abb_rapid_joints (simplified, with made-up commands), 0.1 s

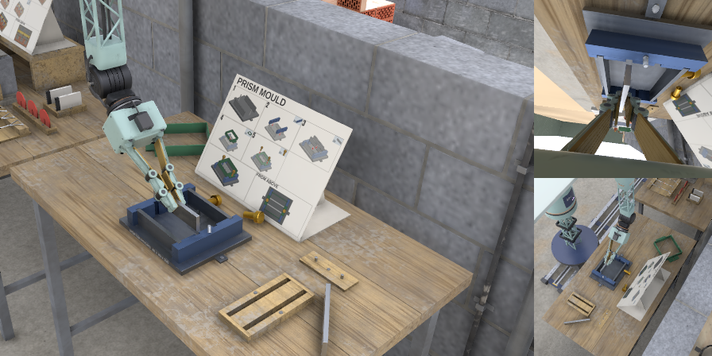R joints 5 62 117 91 -50 -2, 654 -316 99, -7 -76 -64, 100 -8 -1, 9. Torso joints 337. Base. Camera -119 -1275 912, 64 56 -52, 68 -73 5
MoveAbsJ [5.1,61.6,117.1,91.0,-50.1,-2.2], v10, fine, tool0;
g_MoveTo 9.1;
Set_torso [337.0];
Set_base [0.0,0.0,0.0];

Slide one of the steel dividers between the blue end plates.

MoveAbsJ [5.0,62.0,116.8,90.9,-50.3,-2.0], v20, fine, tool0;
g_MoveTo 0.0;
Set_base [0.0,0.1,0.0];
